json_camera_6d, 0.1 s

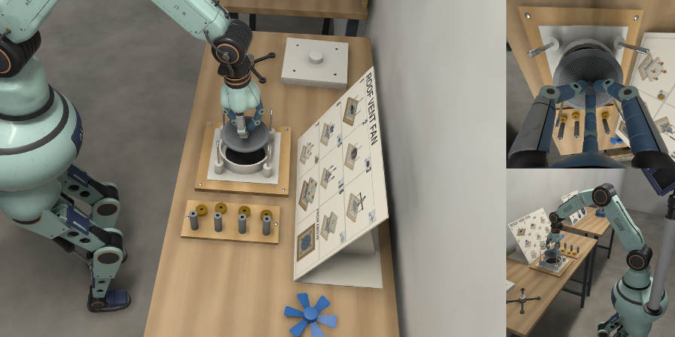R -19 -97 1329, 10 65 75, 82 37 -43, 12, tips 0 -14 146, 12 6 146, -12 7 146. Base. Camera 1071, 1 -64 -77
{"arm": {"position": [-0.019, -0.097, 1.329], "rotation": [0.560, -0.660, 0.501, 0.823, 0.374, -0.428], "gripper": 0.012, "thumb": [0.000, -0.014, 0.146], "index": [0.012, 0.006, 0.146], "middle": [-0.012, 0.007, 0.146]}, "base": [0.000, 0.000, 0.000]}

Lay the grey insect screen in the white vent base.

{"arm": {"position": [-0.021, -0.080, 1.351], "rotation": [0.560, -0.658, 0.503, 0.823, 0.370, -0.432], "gripper": 0.000, "thumb": [0.000, -0.002, 0.140], "index": [-0.004, -0.003, 0.136], "middle": [0.004, -0.002, 0.136]}, "base": [0.000, 0.000, 0.000]}
